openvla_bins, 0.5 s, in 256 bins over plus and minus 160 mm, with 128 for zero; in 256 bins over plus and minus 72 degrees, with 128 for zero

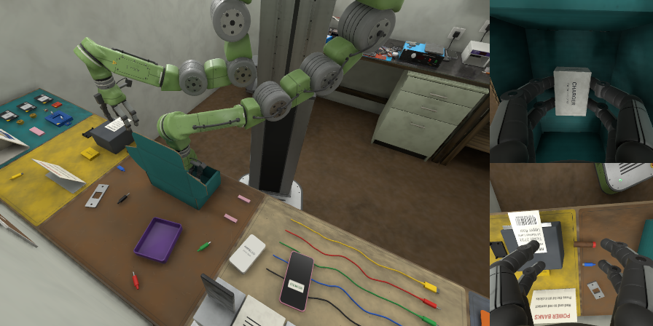R -471 -164 911, -1 67 74, 84 41 -35, 89, tips 18 -54 147, 18 51 147, -18 51 147, -18 -51 147. L -205 66 861, -2 67 74, -50 63 -59, 42, tips 18 30 146, 18 -29 146, -18 -29 146, -18 29 146. Base. Camera 712, 2 -67 -74

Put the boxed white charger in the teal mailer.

128 128 128 128 128 128 199 128 128 128 128 128 128 128 128 128 128 128 128 128 130 131 128 128 128 56 128 128 128 128 128 128 128 128 128 128 128 128 128 128 128
